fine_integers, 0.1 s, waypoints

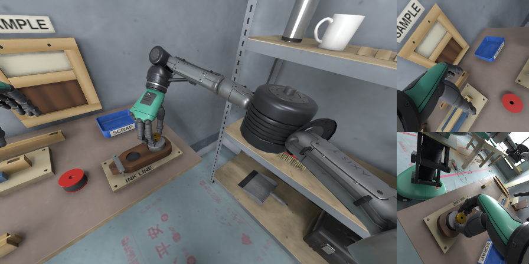R 574 5 80, 0 0 -100, -81 59 0, 26, tips 16 25 124, 25 67 125, 7 66 125, -10 42 56, -22 42 51. L 575 301 158, 0 0 -100, -100 2 0, 96, tips 15 12 123, 21 -106 124, 4 -106 125, -13 -107 122, -28 -104 102. Base. Camera 214 -22 392, 73 -23 -64, -24 -97 7
57353,520,8032,14228,-27982,-48,2634,1648,2505,12447,2502,6688,12538,674,6589,12465,-1012,4216,5611,-2204,4221,5089,57459,30051,15763,22017,-22384,-29,9600,1507,1199,12309,2107,-10566,12423,400,-10620,12530,-1252,-10689,12154,-2813,-10438,10221,0,0,0

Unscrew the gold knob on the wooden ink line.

57322,390,8041,7436,-30501,-55,2986,1672,2422,12442,2402,6988,12538,674,6889,12465,-1056,4257,5587,-2166,4222,5079,57440,29957,15737,22020,-22388,-42,9600,1507,1199,12309,2107,-10566,12423,400,-10620,12530,-1252,-10689,12154,-2813,-10438,10221,-20,10,-3
